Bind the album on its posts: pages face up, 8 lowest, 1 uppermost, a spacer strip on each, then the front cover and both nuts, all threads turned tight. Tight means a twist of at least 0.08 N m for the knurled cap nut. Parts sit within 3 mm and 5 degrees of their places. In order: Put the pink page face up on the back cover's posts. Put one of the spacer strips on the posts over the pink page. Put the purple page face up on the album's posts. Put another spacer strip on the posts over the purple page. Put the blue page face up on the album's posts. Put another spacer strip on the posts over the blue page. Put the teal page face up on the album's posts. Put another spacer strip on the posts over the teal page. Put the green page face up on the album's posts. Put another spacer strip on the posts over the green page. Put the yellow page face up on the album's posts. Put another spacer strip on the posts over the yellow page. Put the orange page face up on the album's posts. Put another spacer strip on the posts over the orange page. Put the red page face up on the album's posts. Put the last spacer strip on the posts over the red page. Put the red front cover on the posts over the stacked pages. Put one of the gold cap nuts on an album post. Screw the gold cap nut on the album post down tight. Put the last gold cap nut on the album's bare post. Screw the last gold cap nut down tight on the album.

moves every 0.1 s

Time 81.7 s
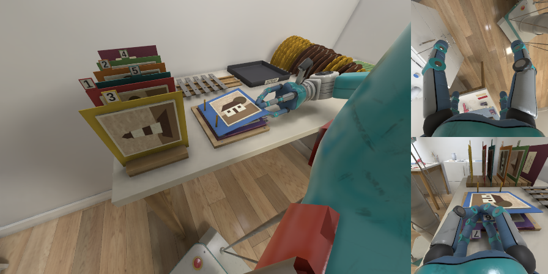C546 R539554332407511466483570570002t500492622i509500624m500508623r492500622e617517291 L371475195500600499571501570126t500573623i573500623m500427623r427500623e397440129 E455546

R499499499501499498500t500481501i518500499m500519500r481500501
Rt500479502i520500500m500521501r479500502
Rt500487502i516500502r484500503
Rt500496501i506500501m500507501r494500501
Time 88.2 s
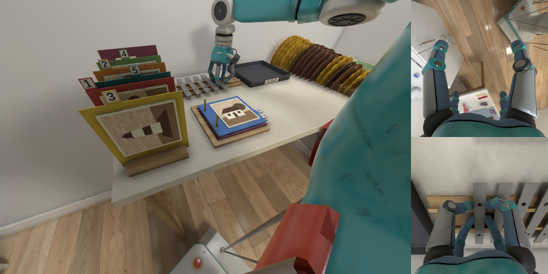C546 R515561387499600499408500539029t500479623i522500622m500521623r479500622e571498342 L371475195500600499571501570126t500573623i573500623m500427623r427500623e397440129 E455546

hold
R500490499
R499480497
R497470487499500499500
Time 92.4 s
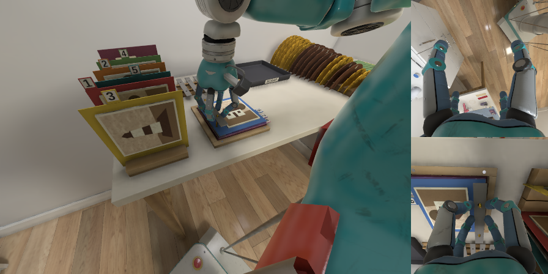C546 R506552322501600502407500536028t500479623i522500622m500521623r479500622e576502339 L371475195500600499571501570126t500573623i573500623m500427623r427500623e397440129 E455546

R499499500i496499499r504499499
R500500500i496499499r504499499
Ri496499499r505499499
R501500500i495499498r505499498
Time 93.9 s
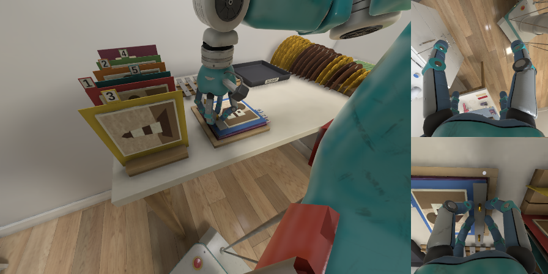C546 R506555322502600502407501536028t500480623i522500622m500521623r479500622e575503339 L371475195500600499571501570126t500573623i573500623m500427623r427500623e397440129 E455546

R500504500i496498498r504498498
R500504500499500500500i496498499r504498499
R500504500i496498499r504498499
R501504499i496498499r504498499
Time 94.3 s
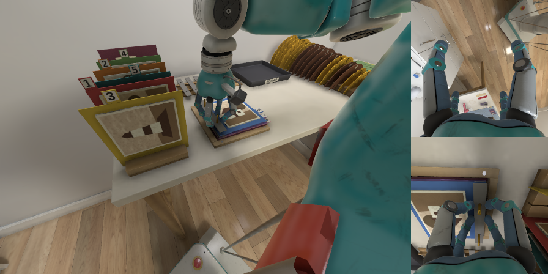C546 R506557322502600501407502536028t500480623i522500622m500521623r479500623e575504338 L371475195500600499571501570126t500573623i573500623m500427623r427500623e397440129 E455546

R501503499i495498498r505498498
Ri495498498r505498498
R500500500i495498498r505498498
Ri496498499r504498498
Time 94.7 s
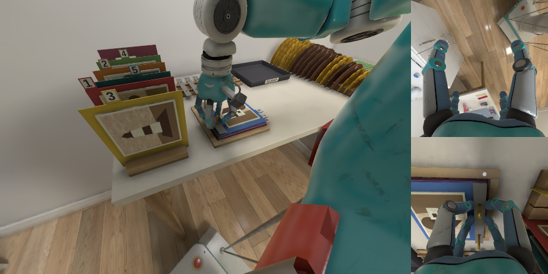C546 R506558322502600501407502536028t500480623i522500622m500521623r479500622e576504338 L371475195500600499571501570126t500573623i573500623m500427623r427500623e397440129 E455546

Ri496498499r504498498
Rt500503499i497499499m500497499r503499499
R500498499t500501500i499500500m500499500r501500500
Rt500499500i501500500m500501500r499500500
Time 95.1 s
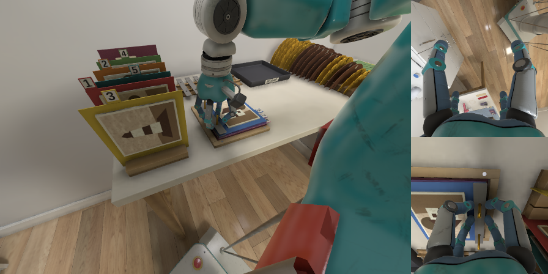C546 R506558322502600501407502536029t500479623i522500622m500521623r479500622e576504338 L371475195500600499571501570126t500573623i573500623m500427623r427500623e397440129 E455546

R500497500t500498500i502500500m500502500r498500500
Rt500496500i503500500m500503500r497500500
Rt500496500i504500500m500504500r496500500
Rt500494500i506500500m500505500r495500500
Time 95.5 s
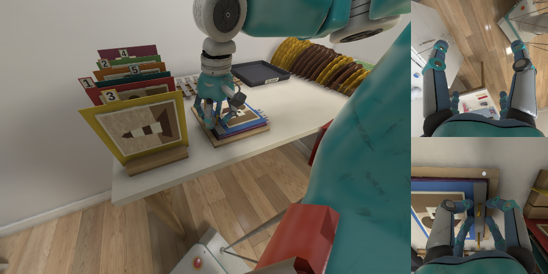C546 R506558322502600501407502536036t500476623i525500623m500525623r476500623e575504338 L371475195500600499571501570126t500573623i573500623m500427623r427500623e397440129 E455546

Ri503500500
Ri502500500m500503500r497500500
R501497499t500499500m500499500r499500500
R501487499t500504499i495500499m500494498r505500499
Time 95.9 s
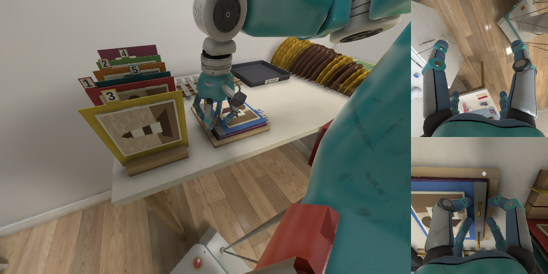C546 R506558322502600501407502536044t500471623i528500623m500528623r472500623e576504338 L371475195500600499571501570126t500573623i573500623m500427623r427500623e397440129 E455546

R500474500t500505499i494500499m500492498r507500499
R496460500
R490450498t500500501i500500501m500500501r500500501e484474515
R482446497t500498501i503500501m500505501r496500501e474463520
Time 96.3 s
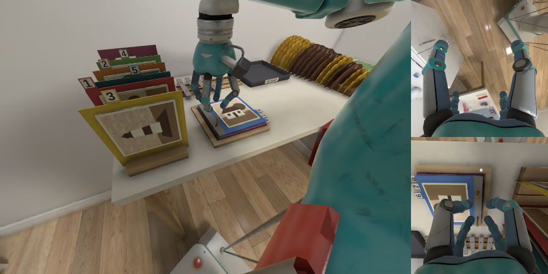C546 R504542322502600501407501536033t500476622i524500622m500522622r478500622e572497342 L371475195500600499571501570126t500573623i573500623m500427623r427500623e397440129 E455546

R475447496499501500500r496500501e466455520
R469449495m500503501e460455516
R464453494e456460510
R458458494500500501500e454462505
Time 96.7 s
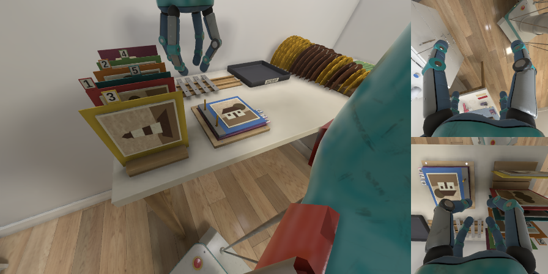C546 R491520320502600500407502537039t500474623i526500623m500526623r474500623e555478349 L371475195500600499571501570126t500573623i573500623m500427623r427500623e397440129 E455546

R454465494501501501500e451471499
R451479494501501501500e451486494
R452494494501501502500
R465507496
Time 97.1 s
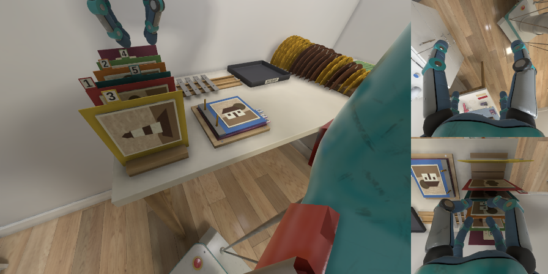C546 R470511317500600501408500538039t500474623i527500623m500526623r474500623e534470347 L371475194500600499571501570126t500573623i573500623m500427623r427500623e397440129 E455546

R480513497
R492510499
hold
R500499499500500501500
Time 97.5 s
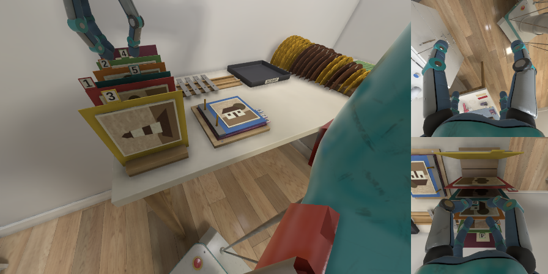C546 R464515317500600501408499538039t500474623i527500623m500526623r474500623e529473346 L371475195500600499571501570126t500573623i573500623m500427623r427500623e397440129 E455546

R501499499
R501500500t500504500i497500500m500496500r504500500
R501505500i496500500m500495500
R501512500t500505500i496500500m500495500r504500500
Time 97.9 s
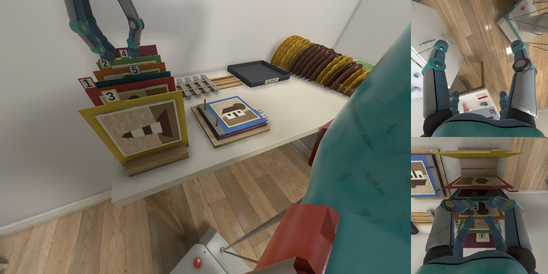C546 R464516317499600501408499538034t500477623i525500623m500524623r476500623e530473346 L371475195500600499571501570126t500573623i573500623m500427623r427500623e397440129 E455546

R501517500500499501500t500505500i496500500m500495500r504500500
R501518501t500505500i496500500m500495500r504500500
R501516501t500505500i496500500m500495500r504500500
R500513500t500505500i496500500m500494500r505500500
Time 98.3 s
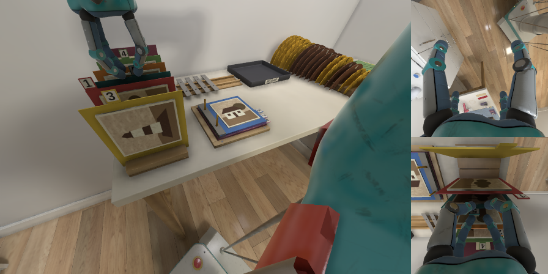C546 R464524317498600501407498538023t500482623i520500623m500518623r480500623e531478345 L371475195500600499571501570126t500573623i573500623m500427623r427500623e397440129 E455546

R500510499t500505500i496500500m500494500r505500500
R501506499t500505500i496500500m500494500r505500500
R501502500t500505500i496500500m500494499r505500500
Rt500505500i495500500m500494499r505500500
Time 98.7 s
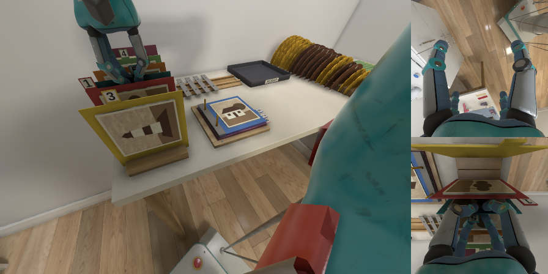C546 R464528317498600501407498538010t500488623i516500623m500512623r486500623e531480345 L371475195500600499571501570126t500573623i573500623m500427623r427500623e397440129 E455546

Rt500505500i495500500m500494500r505500500
Rt500505500i495500500m500495500r505500500
Rt500499500i495500500m500500499r505500500
Ri495500500m500501499r506500500
